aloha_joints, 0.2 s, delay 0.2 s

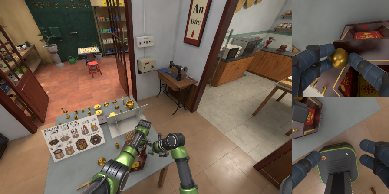R joints -5 -3 121 38 -99 109, 463 -129 1096, 17 -2 -99, -9 -100 0, 53, tips 0 -36 145, 12 35 146, -12 34 146. L joints -28 36 49 -4 -112 -10, 584 -46 983, 16 -14 -98, -78 59 -21, 17, tips 0 18 145, 12 -16 146, -12 -16 146. Torso joints 822. Base. Head -6 38. Camera 120 -10 1841, 78 -9 -61, -11 -99 0
[-0.488, 0.632, 0.851, -0.067, -1.961, -0.172, 0.13, 0.000, 0.018, 0.145, 0.012, -0.016, 0.146, -0.012, -0.016, 0.146, -0.079, -0.052, 2.120, 0.663, -1.722, 1.900, 0.42, 0.000, -0.036, 0.145, 0.012, 0.035, 0.146, -0.012, 0.034, 0.146, 0.822, 0.000, 0.000, 0.000, -0.110, 0.660]

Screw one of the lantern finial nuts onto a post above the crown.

[-0.519, 0.583, 0.939, -0.443, -1.713, -1.173, 0.01, 0.000, 0.010, 0.143, 0.012, -0.010, 0.144, -0.012, -0.010, 0.145, -0.079, -0.053, 2.120, 0.663, -1.722, 1.900, 0.42, 0.000, -0.036, 0.145, 0.012, 0.035, 0.147, -0.012, 0.035, 0.146, 0.822, 0.000, 0.000, 0.000, -0.110, 0.660]
